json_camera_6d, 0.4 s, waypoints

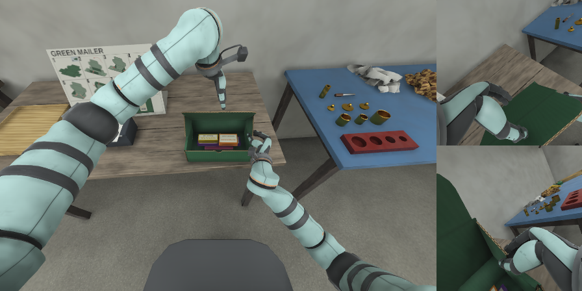R 123 -43 588, -48 -54 69, 87 -40 29, 2, tips 13 30 104, 18 45 106, 4 45 106. L 15 -136 489, 21 80 56, 0 57 -82, 55, tips 12 -5 105, 18 -73 105, 3 -73 105. Base. Head 0 46. Camera 1343, 0 -58 -81
{"right": {"position": [0.123, -0.043, 0.588], "rotation": [-0.123, -0.738, -0.663, 0.869, -0.403, 0.287], "gripper": 0.002, "thumb": [0.013, 0.030, 0.104], "index": [0.018, 0.045, 0.106], "middle": [0.004, 0.045, 0.106]}, "left": {"position": [0.015, -0.136, 0.489], "rotation": [0.978, -0.173, -0.118, 0.001, 0.570, -0.822], "gripper": 0.055, "thumb": [0.012, -0.005, 0.105], "index": [0.018, -0.073, 0.105], "middle": [0.003, -0.073, 0.105]}, "base": [0.000, 0.000, 0.000], "head": [-0.001, 0.804]}

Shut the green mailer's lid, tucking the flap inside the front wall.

{"right": {"position": [0.122, -0.042, 0.589], "rotation": [-0.125, -0.740, -0.661, 0.867, -0.406, 0.289], "gripper": 0.000, "thumb": [0.014, 0.035, 0.103], "index": [0.017, 0.039, 0.104], "middle": [0.004, 0.043, 0.105]}, "left": {"position": [0.008, -0.107, 0.491], "rotation": [0.978, -0.173, -0.118, 0.001, 0.569, -0.822], "gripper": 0.056, "thumb": [0.013, -0.005, 0.105], "index": [0.018, -0.074, 0.105], "middle": [0.004, -0.073, 0.106]}, "base": [0.000, 0.000, 0.000], "head": [0.000, 0.803]}
